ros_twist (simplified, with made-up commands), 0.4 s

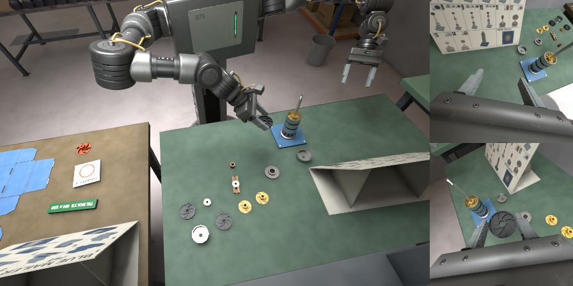R 518 49 213, 31 64 -71, 90 -43 0, 58. L 460 464 215, 58 -41 -71, -57 -82 0, 76. Base. Camera 961 -241 790, -57 13 -81, 29 95 -5

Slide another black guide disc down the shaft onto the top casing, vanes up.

right_twist: {linear: {x: -0.053, y: 0.189, z: 0.113}, angular: {x: 0.00, y: 0.01, z: 0.25}}
right_gripper: {position: 0.049}
left_twist: {linear: {x: 0.000, y: 0.000, z: 0.000}, angular: {x: 0.00, y: 0.00, z: 0.00}}
left_gripper: {position: 0.076}
cmd_vel: {linear: {x: 0.000, y: 0.000}, angular: {z: 0.000}}
